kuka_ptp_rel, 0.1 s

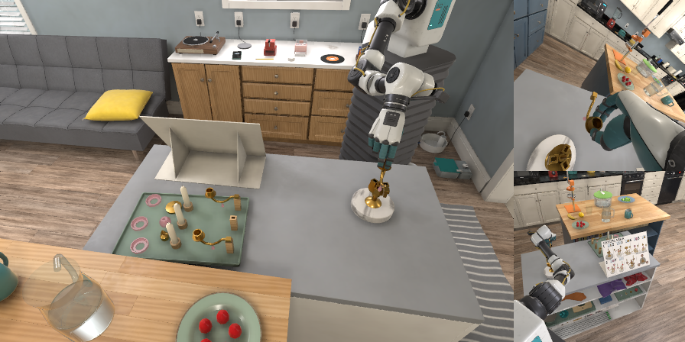R joints 34 45 77 15 -81 40, 514 -624 253, 8 -2 -100, 60 -80 6, 18, tips 15 31 124, 24 65 126, 6 64 125, -10 43 56, -22 42 51. Torso joints 462. Base. Camera 937 -1201 798, -68 29 -68, 42 91 -3

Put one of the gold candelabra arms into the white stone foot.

PTP_REL {A1 1.67, A2 -2.17, A3 -1.34, A4 -3.41, A5 -2.06, A6 2.80}
GRIP(3.7)
SET_thumb({thumb_x -0.6, thumb_y -1.1, thumb_z 1.1})
SET_index({index_x -0.5, index_y 1.1, index_z -0.7})
SET_middle({middle_x 0.2, middle_y 1.1, middle_z 0.2})
